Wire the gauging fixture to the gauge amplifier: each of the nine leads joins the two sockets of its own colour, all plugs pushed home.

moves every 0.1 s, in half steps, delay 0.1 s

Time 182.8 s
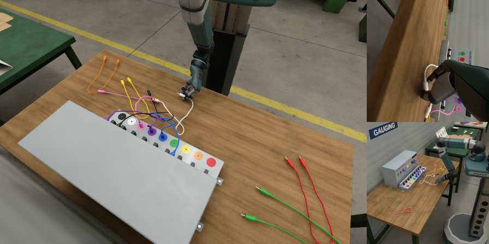C556 R503656391430568477531500405008t515530623i516563624m506544570e510539392

R503506501491490519500
hold
hold
hold
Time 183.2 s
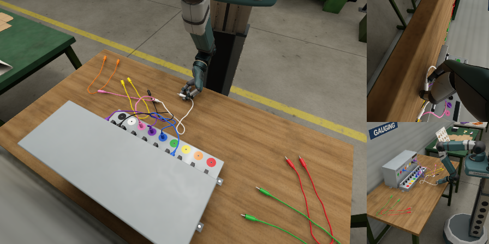C556 R503656392423556469538500407008t515530623i516562624m506544570e511547393

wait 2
R500498500
R502488499
R502474499
R500460500
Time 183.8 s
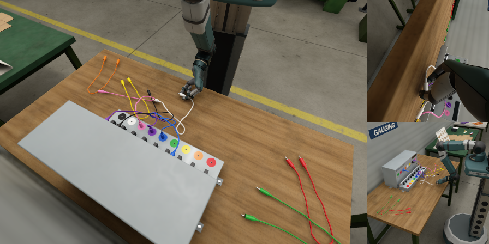C556 R503655391423556469538500407008t516530623i516563624m506544570e511546392

R500452500
R500452500
R500458500
R498466501
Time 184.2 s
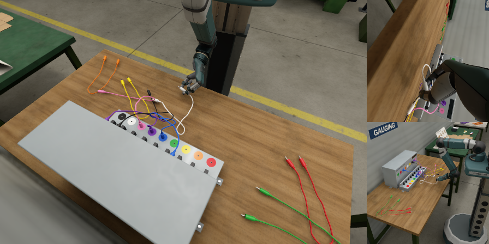C556 R503645391423556469538500407008t516530623i516563624m506544570e511538392

R498478501
hold
hold
R500500500
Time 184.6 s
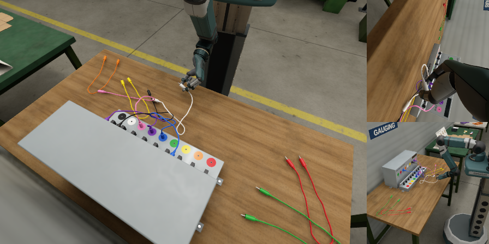C556 R503642391423556469538500407008t516530623i516563624m506544570e511533392

hold
R498506501499502496500
R494520502501508489500
R491536505500514481500
R489546506500518475500
